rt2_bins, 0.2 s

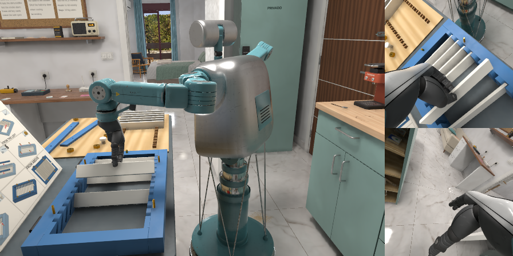R 261 -394 795, -8 0 -100, 100 0 -8, 96, tips 15 -12 123, 21 106 124, 4 106 125. L 110 637 969, -37 49 -79, -46 64 62, 3, tips 15 -37 124, 20 -55 125, 4 -55 125. Base. Camera -499 1140 1340, 52 -79 -33, -84 -54 -2

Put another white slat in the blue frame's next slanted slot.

0 128 128 128 128 128 128 0 128 128 128 128 128 128 128 128 128 126 130 124 128 128 128 255 128 128 128 128 128 128 128 128 128 128 128 128
